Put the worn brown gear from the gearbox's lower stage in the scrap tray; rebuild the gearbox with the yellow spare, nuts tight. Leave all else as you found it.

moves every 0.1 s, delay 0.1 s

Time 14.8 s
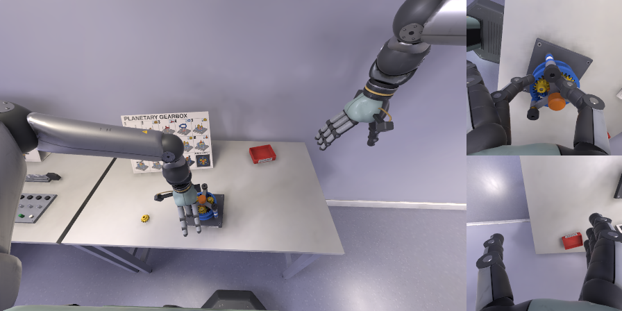C547 R583589345500600500400500502126t500425645i523574647m500574647r477574647e612505277 L455658327500600501477499597031t500527645i523400632m500478646r477400632e392550307

L480500504t500497499
L488499527t500497499
R501500499 L506499520
L522499501e518499512
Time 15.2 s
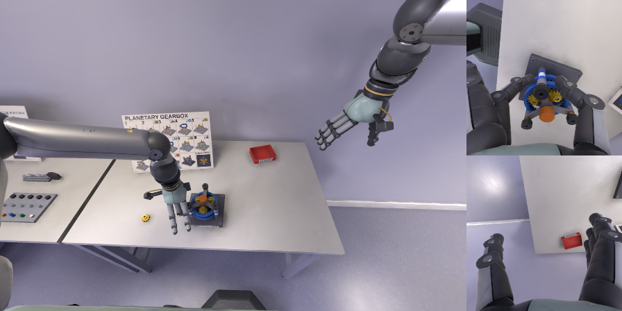C546 R583589346500600500400500502126t500425645i523574647m500574647r477574647e613505278 L449658332500600500477500597030t500525645i523400632m500478646r477400632e392551307

L525499502e523498514
L525498511
L520499494m500505500
L511499473m500506499
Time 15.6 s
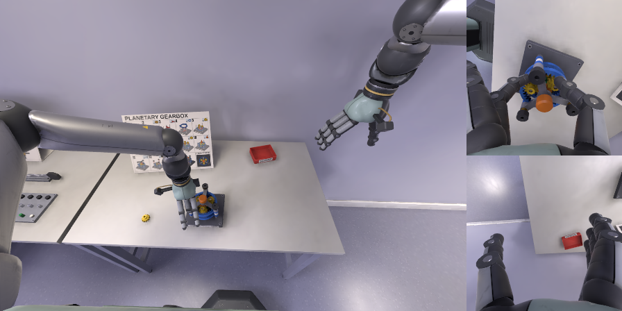C547 R583589346500600500400500502126t500425645i523574647m500574647r477574647e612505277 L459658333500600500477500597032t500525645i523400632m500474647r477400632e399550311

L493499479m500502500
L477499497
L472500495
L474500486t500498500
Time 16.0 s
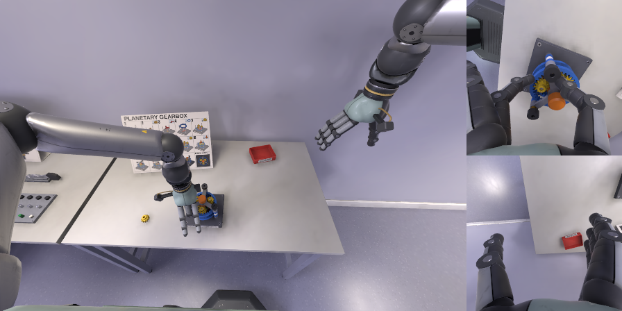C547 R583589345500600500400500502126t500425645i523574647m500574647r477574647e612505277 L455658327500600501477499597031t500526645i523400632m500477647r477400632e392550307

L480500503
L488499526e502497501
L506499520e514497509
L522499501
